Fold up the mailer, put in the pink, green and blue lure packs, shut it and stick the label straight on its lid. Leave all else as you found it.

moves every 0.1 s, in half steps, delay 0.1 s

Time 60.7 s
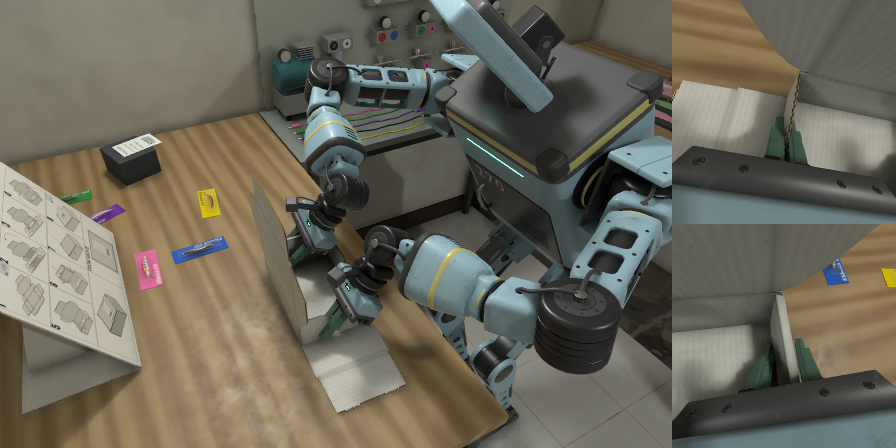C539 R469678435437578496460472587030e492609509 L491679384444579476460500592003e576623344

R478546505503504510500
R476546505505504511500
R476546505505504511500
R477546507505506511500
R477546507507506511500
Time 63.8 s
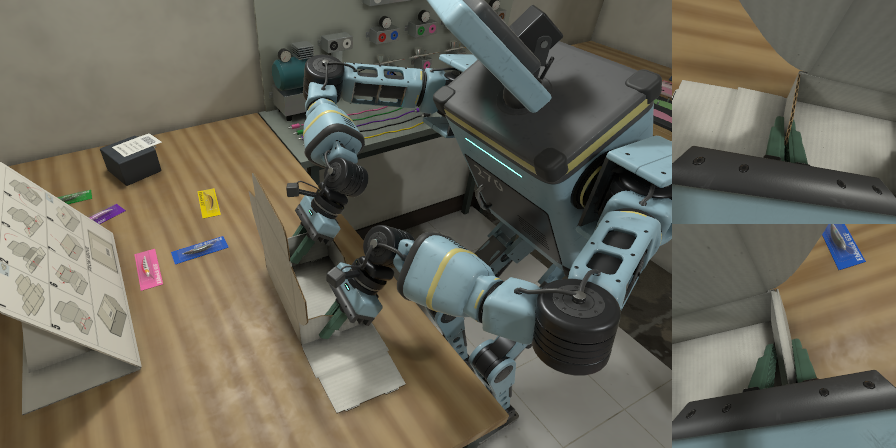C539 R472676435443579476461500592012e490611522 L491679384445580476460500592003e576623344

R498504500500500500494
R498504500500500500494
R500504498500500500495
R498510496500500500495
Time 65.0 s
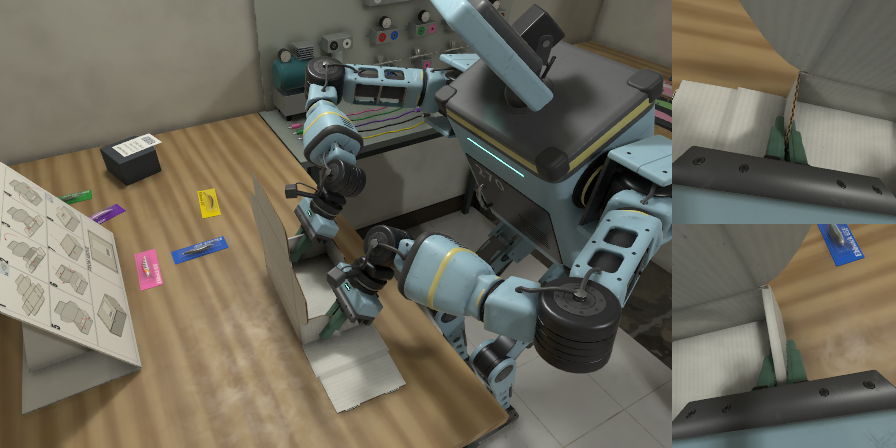C539 R472678435445580476460500592009e490613522 L491679384445580476460500592003e576623344

hold
R485548492
R485550492e499518488
R483552492
R483554492
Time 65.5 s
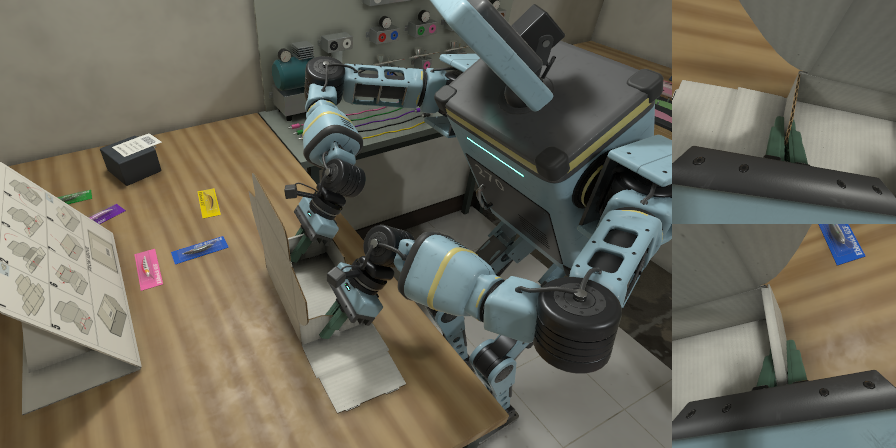C539 R472678435445580476460500592009e490612521 L491679384445580476460500592003e576623344

hold
R493506495500500500500 L494506497500500500500
hold
hold
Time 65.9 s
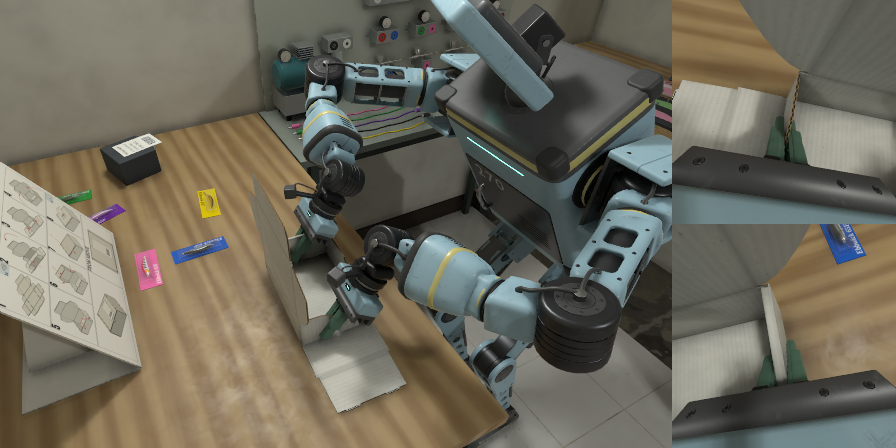C539 R472678435447582477460500592009e490612521 L491679383445580476460500592003e576623344

hold
hold
R490504501503502508510 L500514500
R486498504508502515512 L502518500
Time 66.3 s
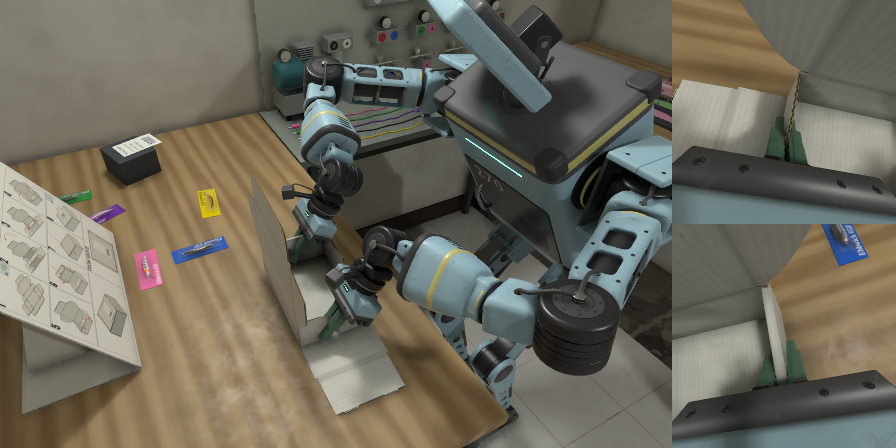C539 R472678434447582477460500592009e490612521 L490679383445580476459500591003e576623344

R485498508512504517500 L502520500
R487500510512502515500
hold
hold
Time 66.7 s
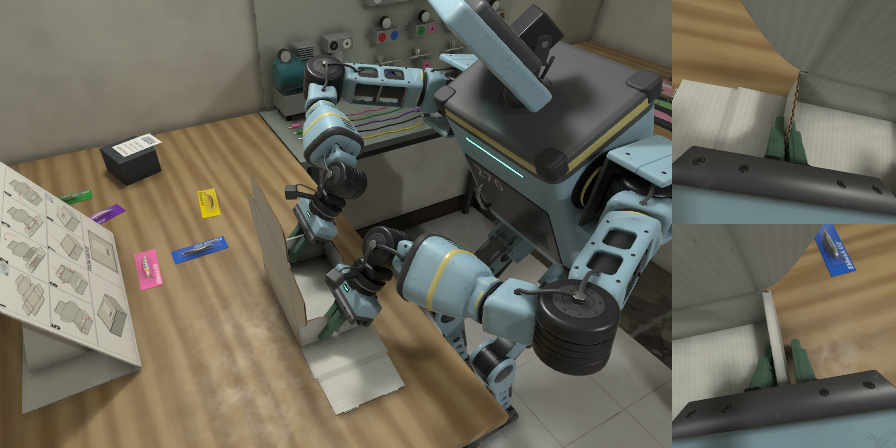C539 R470676436440578483461490591023e491610518 L490679383445580476459500591003e576623344

R493506505502502504500
hold
hold
R493520505
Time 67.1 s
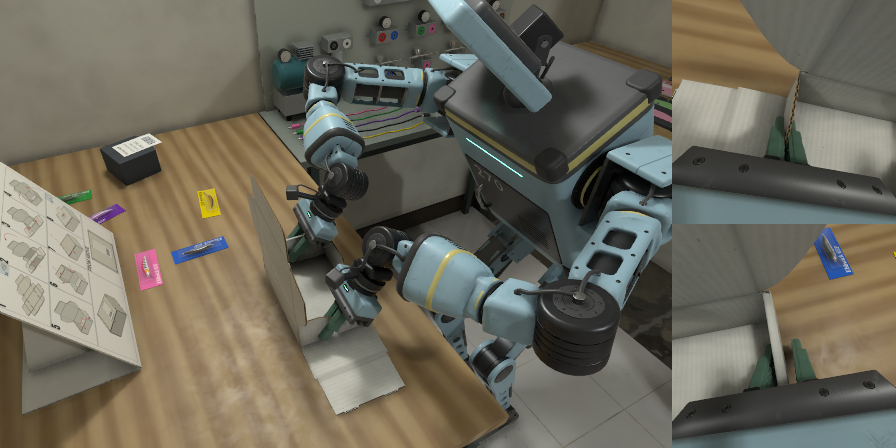C539 R470676436439578484461489591023e491610518 L490679383445580476459500591003e576623344

R491532505e499508494
R491542505
R488550503
R488552501
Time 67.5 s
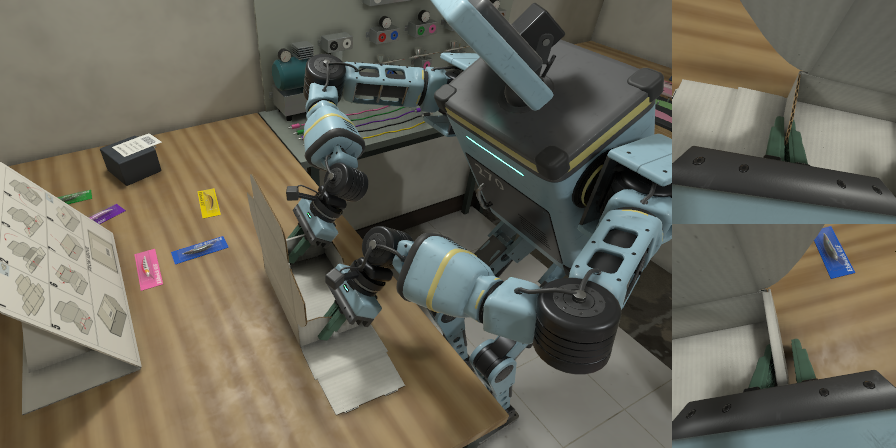C539 R470677435440578483461490591022e491611518 L490679383445580476459500591003e576623344

R488554501
hold
R486550502
hold
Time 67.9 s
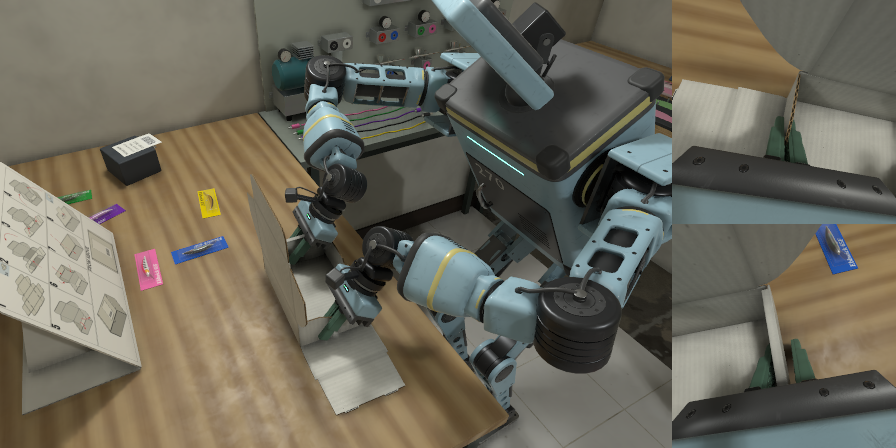C539 R471678435442580483460490591021e491611517 L490679383445580476459500591003e576623344

hold
R490532497495502509500 L500518502500502498522
R493520495489502505479 L502506502502502496537
R497518494485504506500 L515462506505502487500
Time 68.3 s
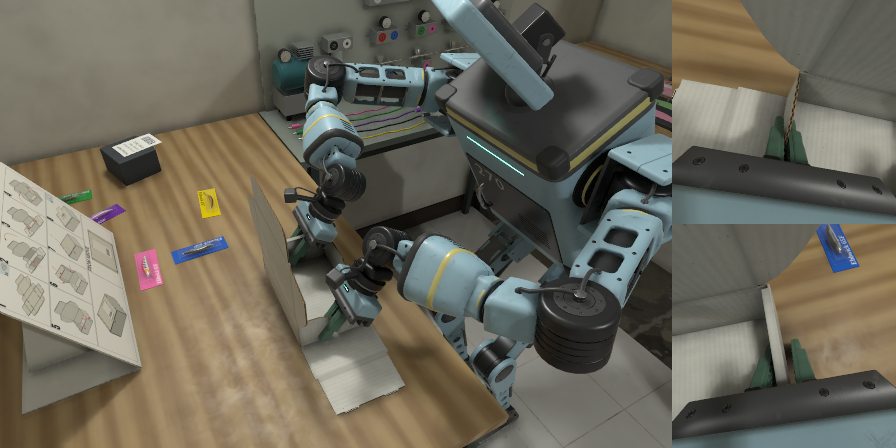C539 R471678435444580481460493591021e490611519 L491679383446581476460500592017e576623344

R500516496485504506500 L529416503508502479540
R500520500491502505500 L538406479513500470527
R500520500 L546430448518500462500e532450480
L549464416519500455500
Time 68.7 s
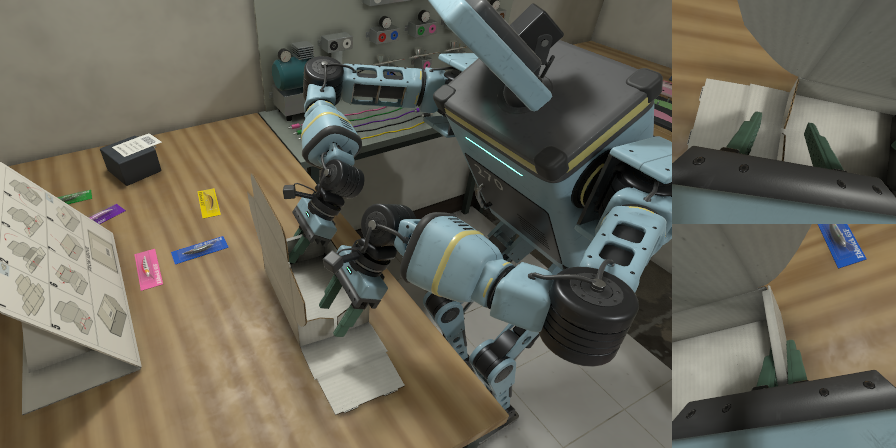C539 R471678434445580475461501592009e490612521 L496666382458589481460500592066e578615343

L548492396519500455500
L548522390514500462500
L544538392509500473500
L540552395503500477500
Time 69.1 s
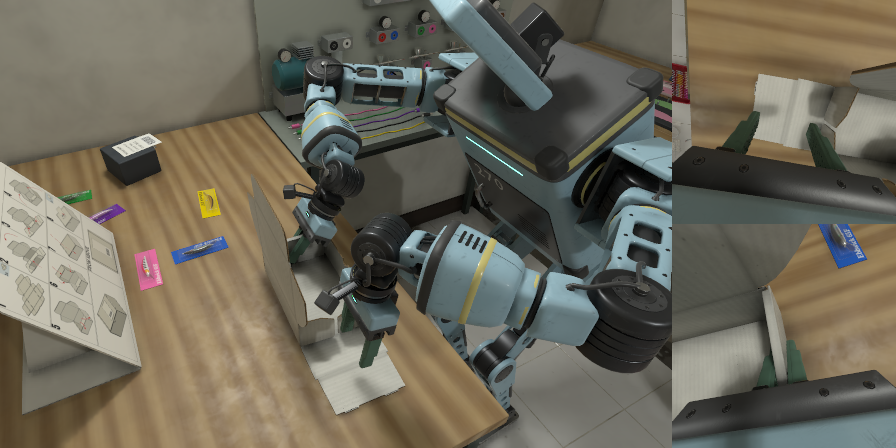C539 R471678434445580476461501592009e490612521 L507663362487599494461501592066e586613338

L537560403502500482500e524522485
Re499510494 L528566426501500488500e515520490
L517564452499500492500
L505552477
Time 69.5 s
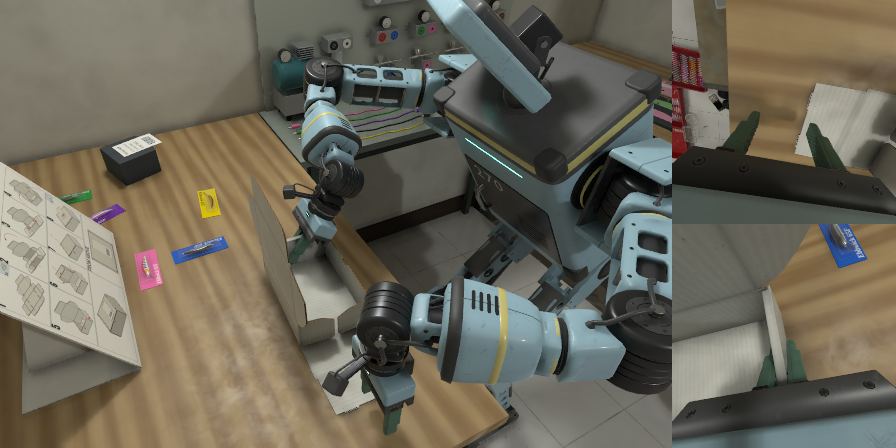C539 R471678434445580476461501592009e490612521 L516677341501600497461504592066e591620334

R498520502499502506500 L501540492
L500520498
hold
hold
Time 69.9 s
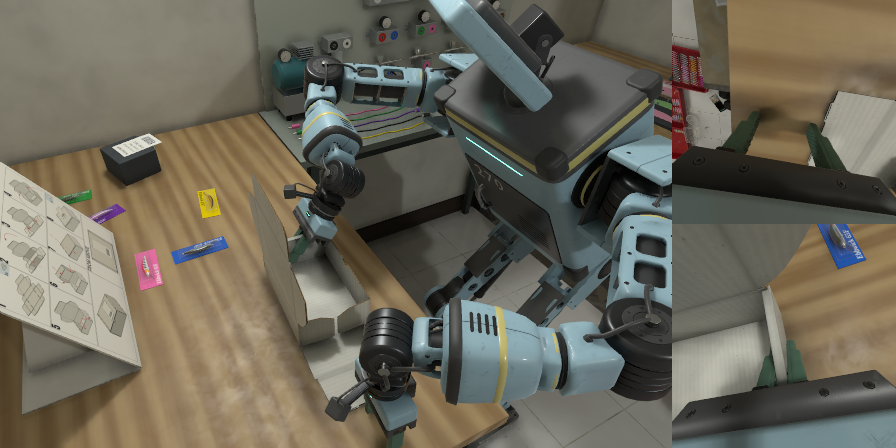C539 R471678434444579476461501592009e490612521 L516682339501600497461503592066e592622334

L495512513498498496500
L493510523498496496500
L493508523
L494508519
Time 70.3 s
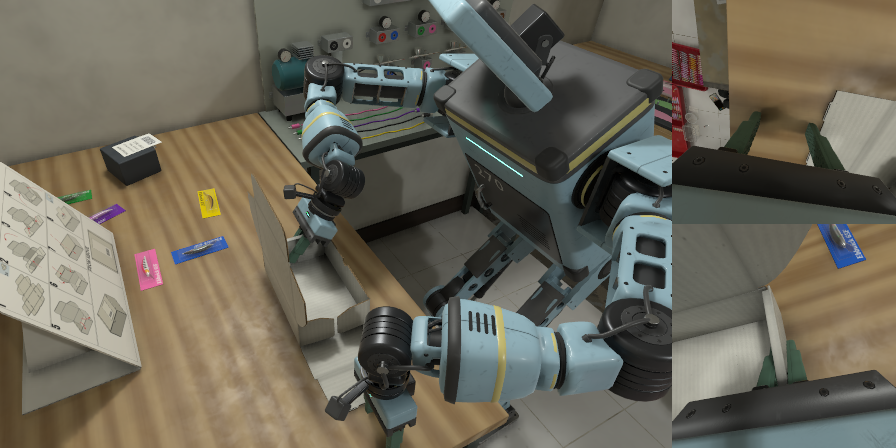C539 R471678434444580476461500592009e490612521 L516682340502600497459504591063e591622334

L495502513502502500500
L495496513506502501500
L493486511508500503500
L492476515513500505500
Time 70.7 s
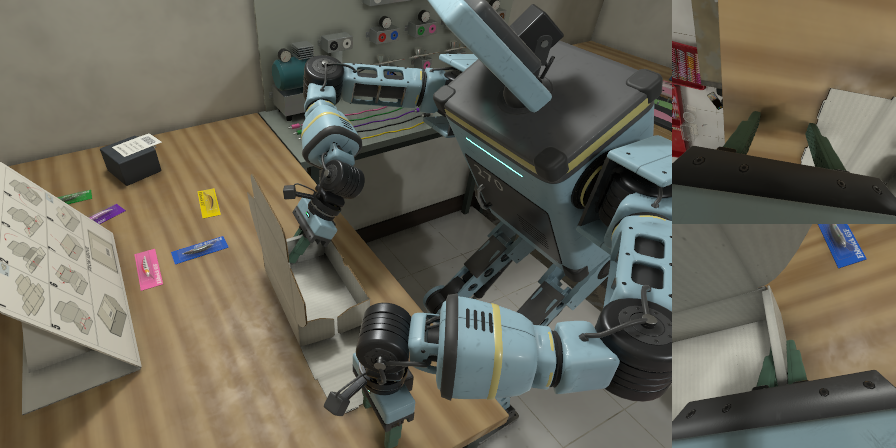C539 R471678434445580476461500592009e490612521 L515682341502600498460503591064e591622334

L489468523517502506500
L487464530517502508500
L482460538509502505500e491480505
L479460547498502498500
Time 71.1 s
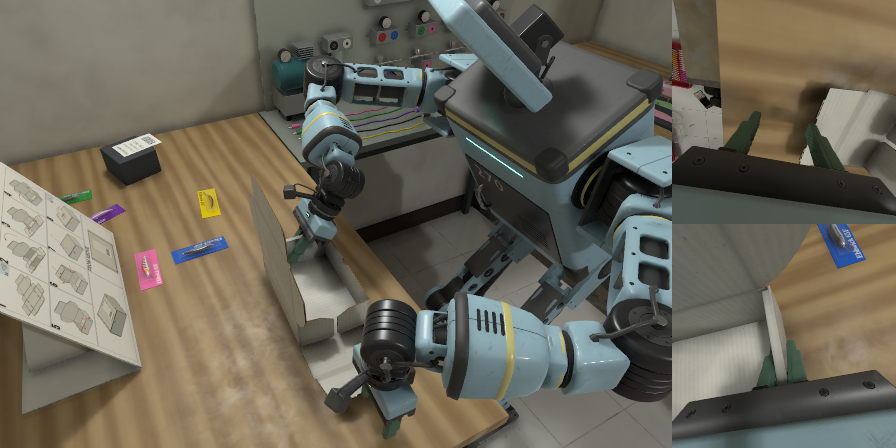C539 R471678434444580477461500592009e490612521 L514675344497600507459493591063e592621334

L476468553491502495500
L478484553487502493500
L479500545
L481506541496500498500
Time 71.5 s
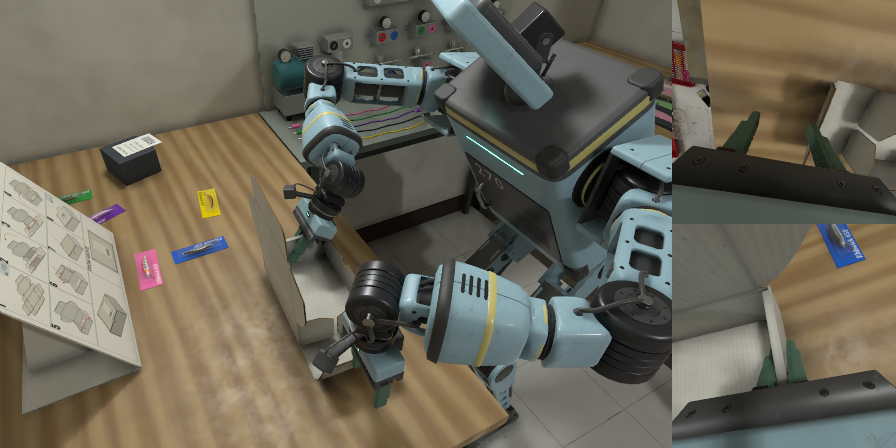C539 R471678434444580476461500592009e491611521 L510668353500600502460498592065e586616337

L482494538498500502500
L482476538497500506500
L479468543495500511500
L477470547495500511500e487476512
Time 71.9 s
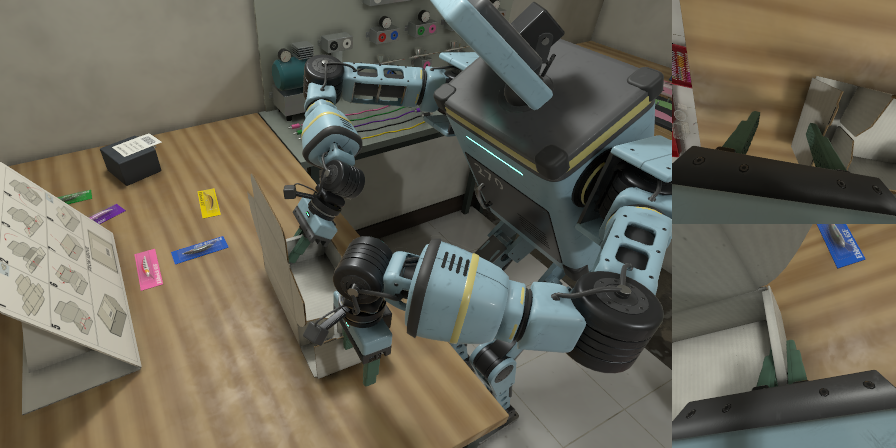C539 R471678434444580476461500592009e490611521 L506665362497600498460500592065e581614341

L476476549497500510500
L476482551497500510500
L476488551495500513500
L476496551495500513500
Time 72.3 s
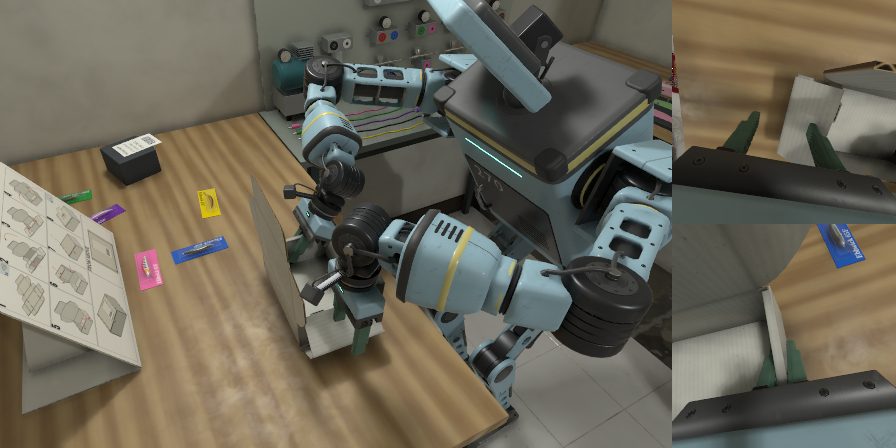C539 R471678434444580476461500592009e490612521 L502660373489599495460500591065e577611344

L476502549495500511500
L476506549495500511500
L477512547495502511500
L481516543497502510500e480498518
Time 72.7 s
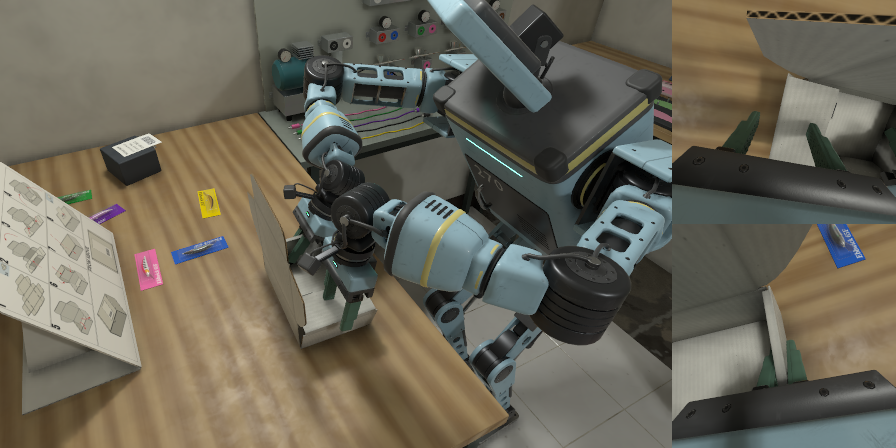C539 R471678434444580476461500592009e490612521 L497660384480598491459500591066e572611348

L487522528495500513500
L492526515494500515494
L493532505492500517500
L492532499492500519494
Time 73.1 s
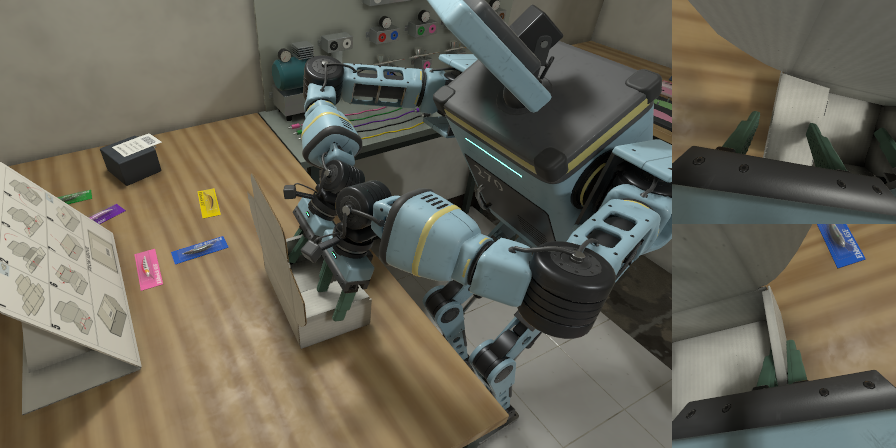C539 R471678434444580476461500592009e490612521 L494665390470594487460500592060e571612349

L494534497492500521500
L493536495490500521495
L493532495492500519500
L493530493492500517495
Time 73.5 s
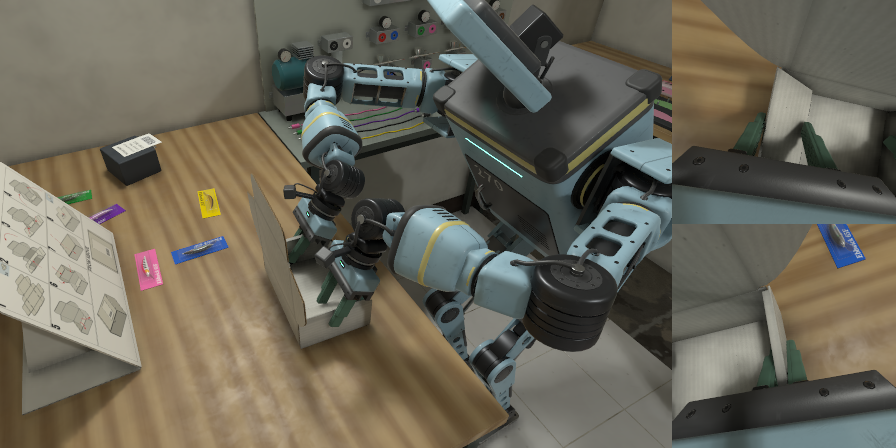C539 R471678434444580476461500592009e490612521 L493671389455587480460500591050e573616347

L493526491494500515500
L493520489493500511484
L496512482489502507500
L499504476484502504490e498490502
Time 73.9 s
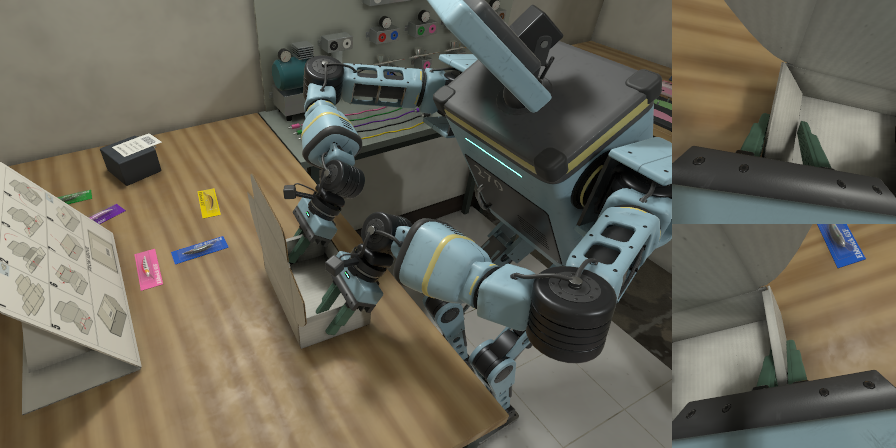C539 R471678435444580476461500592009e490612521 L492676387448582477459500591034e574619346

L500504470482500498490
L502504468483498494500
R498520500 L500506470487498495500
L499506476
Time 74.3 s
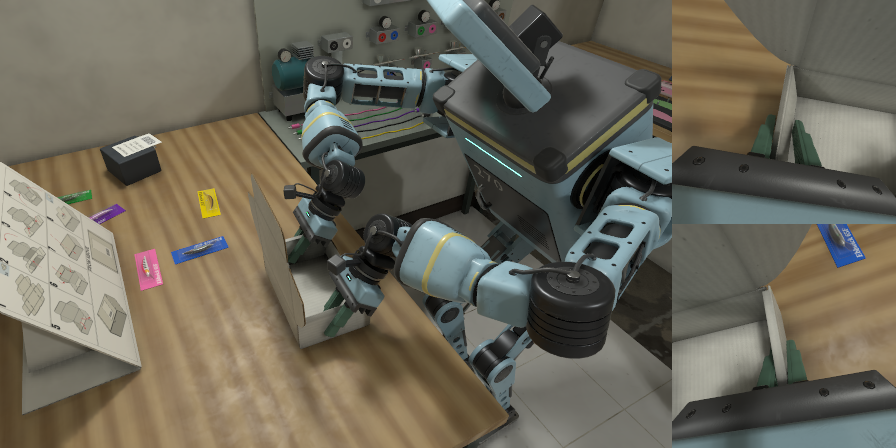C539 R472678434444580477462500592009e490612520 L492676384448579469461510591024e573617347

L500506480496498500497
hold
hold
L498504484
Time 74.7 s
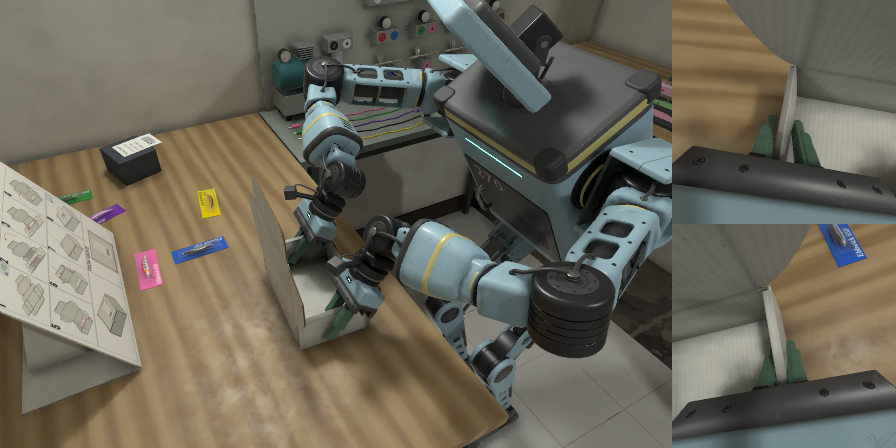C539 R472678434444580477462500592009e490612520 L493676383448579468461511591023e574617346

hold
hold
hold
hold
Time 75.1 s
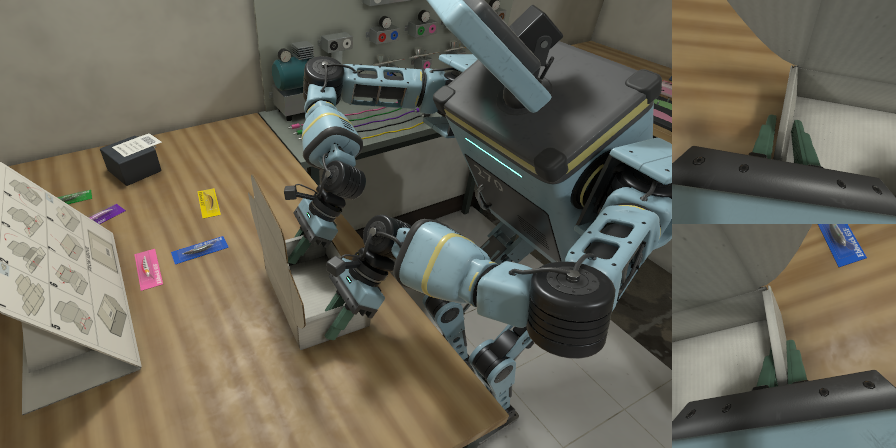C539 R472678434444580477462500592009e490612520 L493676383448579468461511591023e574617346

hold
hold
hold
hold
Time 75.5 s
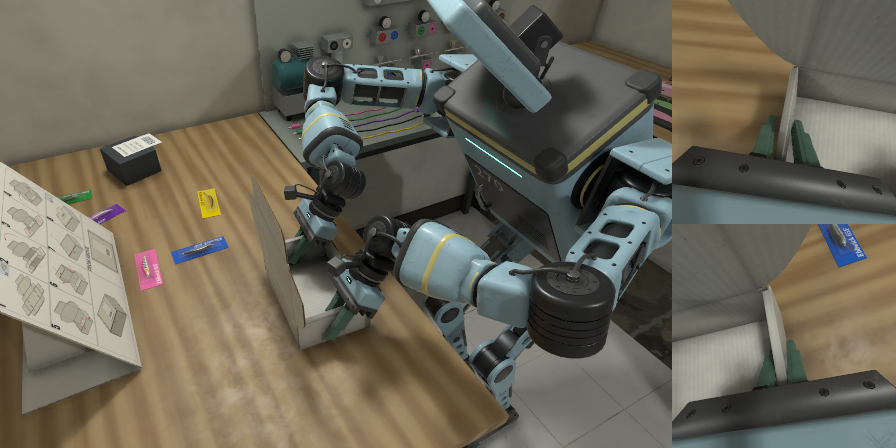C539 R472678434444580477462500592009e490612520 L493676383448579468461511591022e574617346

hold
hold
hold
hold
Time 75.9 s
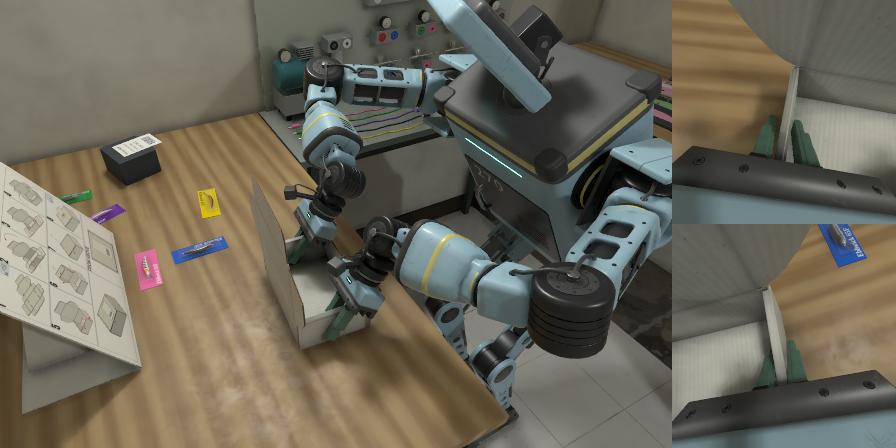C539 R472678434444580477462500592009e490612520 L493676383448579468461511591022e574617346

hold
hold
hold
L499510488
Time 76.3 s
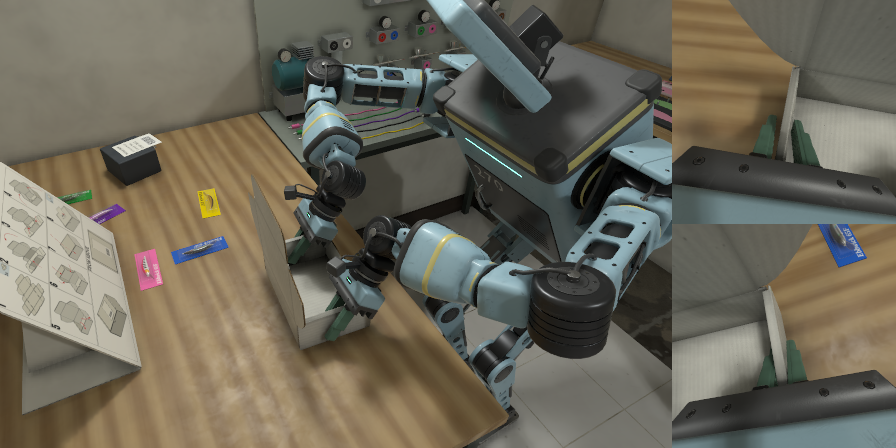C539 R472678434444580477462500592009e490612520 L493676383448579468460511591022e574617346

L499514488
L499516488
L499516488
L499516488
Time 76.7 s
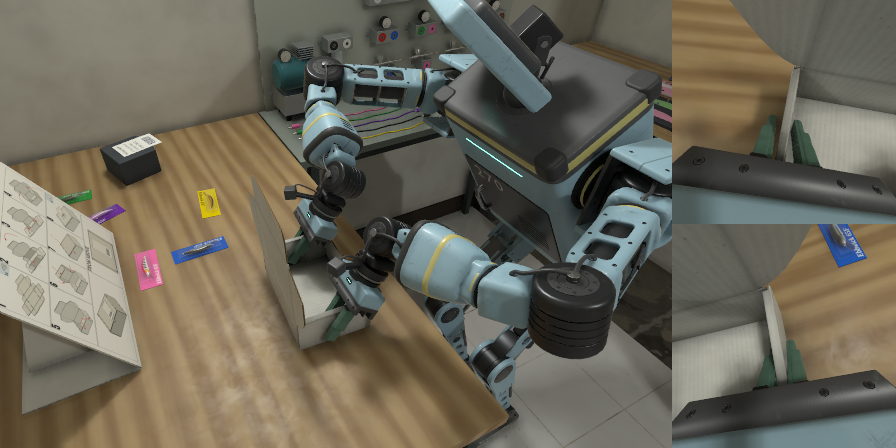C539 R472678434444580477462500592009e490612520 L493676383448579467460511591022e574617346

hold
R498502498500500500500 L498502498500500500500
hold
hold
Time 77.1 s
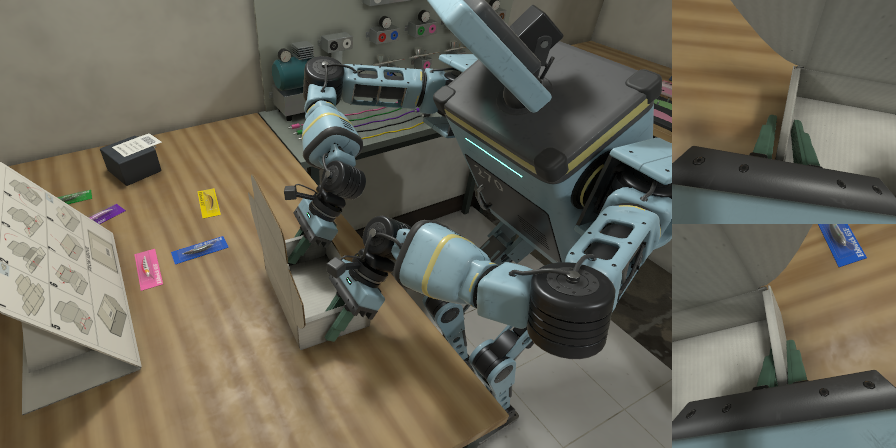C539 R472678434445580477461500592009e490612520 L493676383448579468460511591021e574617346

hold
hold
L501510490498500500500
L500514486496498502500
L500516484
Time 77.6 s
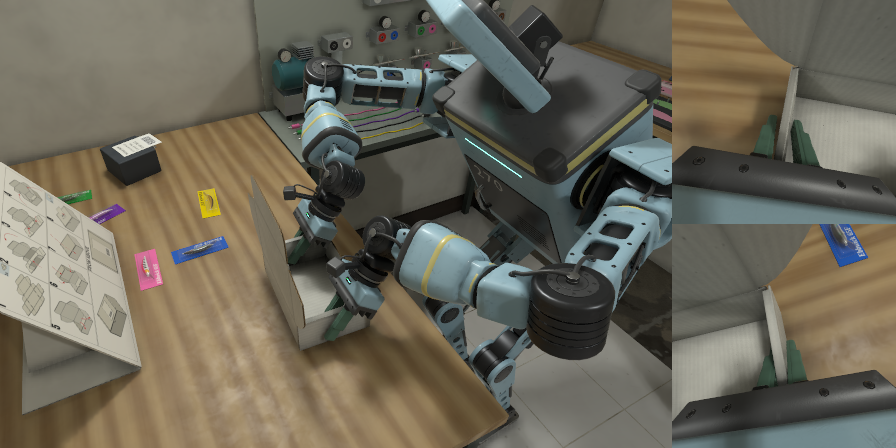C539 R472678433445580477462500592009e490612520 L492676383448579467460511591022e574618346

L500516486498500500500
hold
L501514488
R496504500
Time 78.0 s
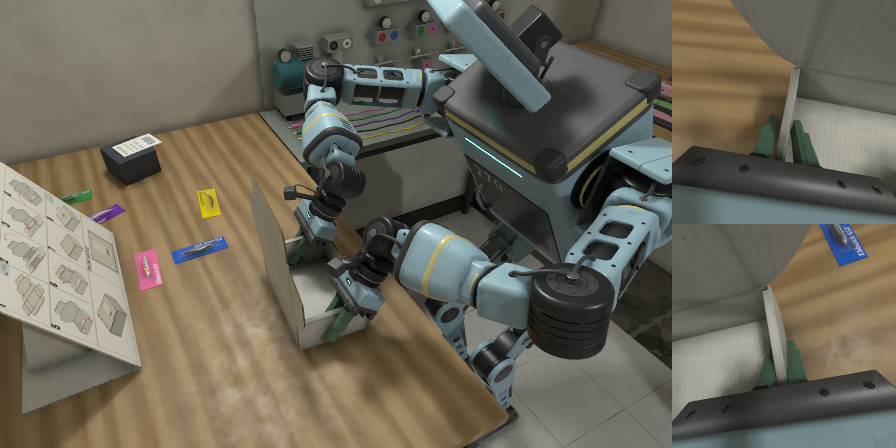C539 R472678434445580477462500592009e490612520 L493677382448579467460512591022e574618346

R496510500 L500512486496500500500
R496518502 L502512484494500499500
R496520502 L502512482492500499500
L504514481492502499500
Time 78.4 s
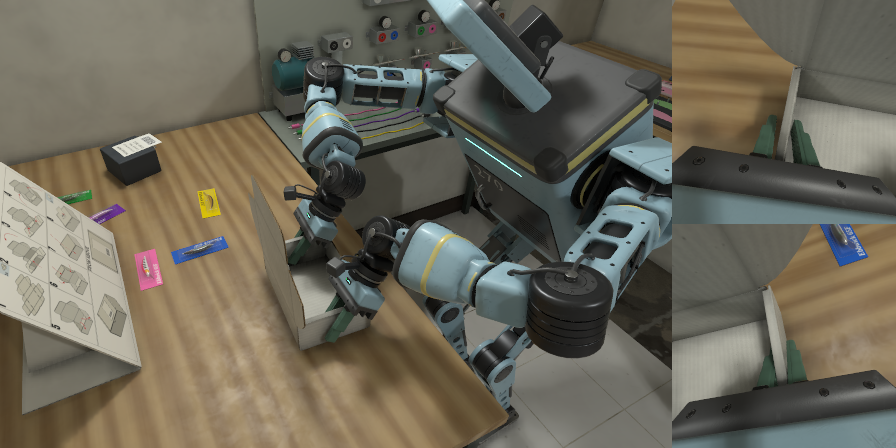C539 R472678433445580477462500592009e490612520 L493676382449578465459515590022e573617347

L502514482
hold
hold
hold
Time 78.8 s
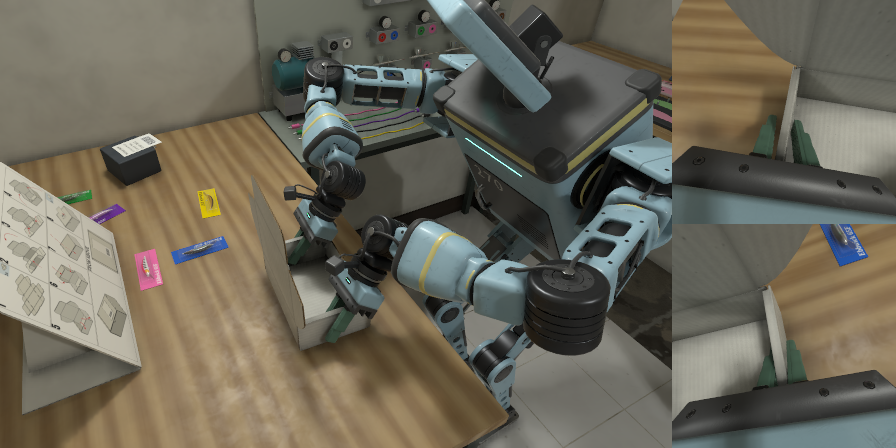C539 R472678433445580477462500592009e490612520 L493676382450578463460517590022e573617347

hold
hold
L500522482
L498532482
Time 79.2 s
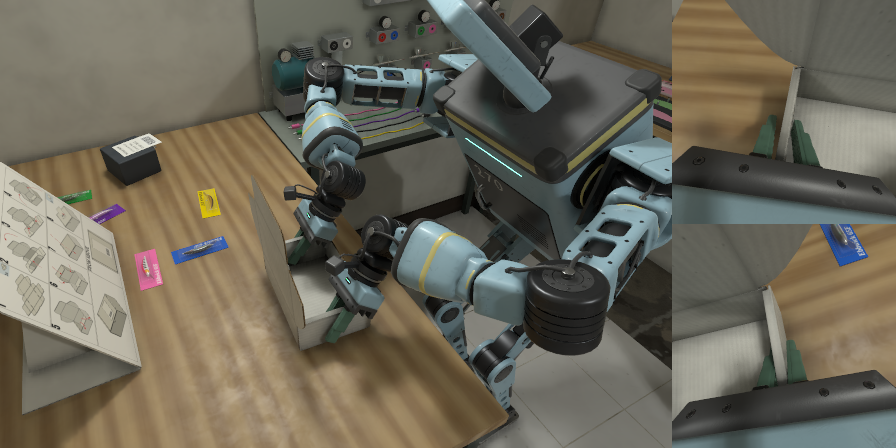C539 R472678433445580477462500592009e490612520 L493677382450578463460517590022e573617347

L496540482
L494546485
L492546485
L492546487
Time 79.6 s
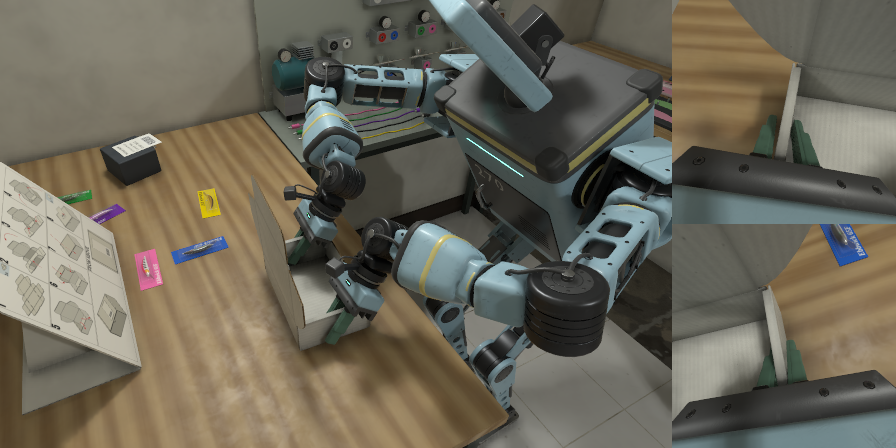C539 R472678433445580477462500592009e490613520 L493678382450578464460516590022e573619347

L492546487
hold
hold
R496510500500500502515 L493520493495498505505e495502505
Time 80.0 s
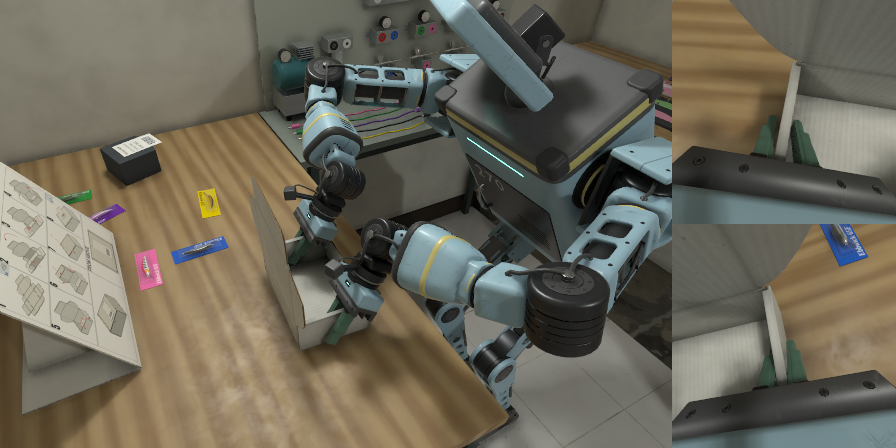C539 R472678433445580477462500592009e490613520 L493678382451579465461516591021e572619347

R498494502 L496494498e498488502
R498462502 L494460501e500476502
R496428500 L494426501e508462497
R500410500 L500410502e510452497
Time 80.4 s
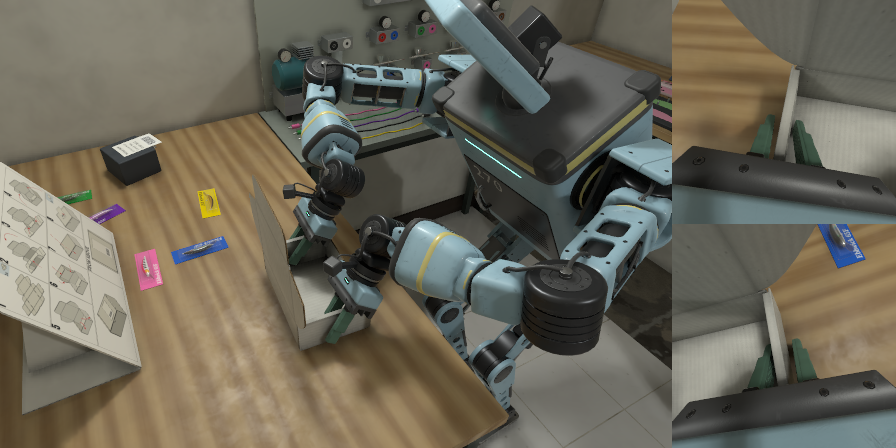C539 R471673434445580477462500592024e491608521 L492673382450579463460517590026e572613348

R496410504 L506410497
R484430532500500498500 L533432486504500498500
R469446564502498496530e511476575 L563452472507498493528
R460466587503498494500e515486593 L587474466511496491500
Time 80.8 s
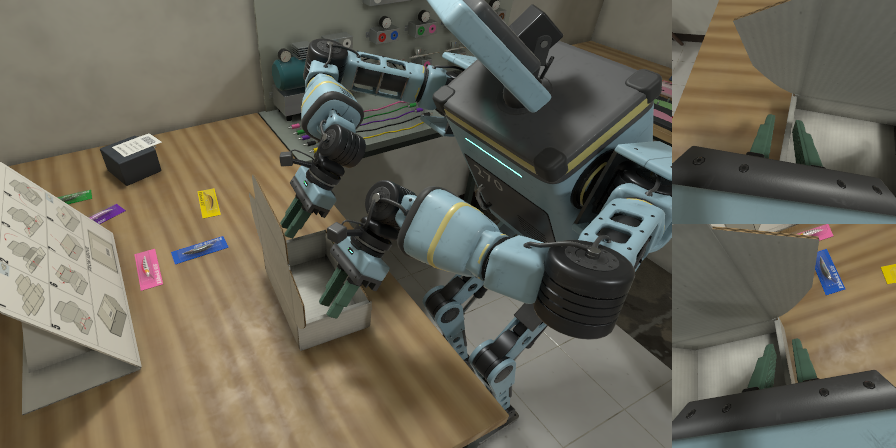C539 R470657437445580477462500592024e492602526 L495657381450578463460517590026e576607346

R453478598503498494500e519498596 L600486460513496490500
R447484601503498492500 L604492458513498490500
R442484593503496492500 L604494458513498490500e601504454
R423484565505496491500 L604494458515496488500e606500461
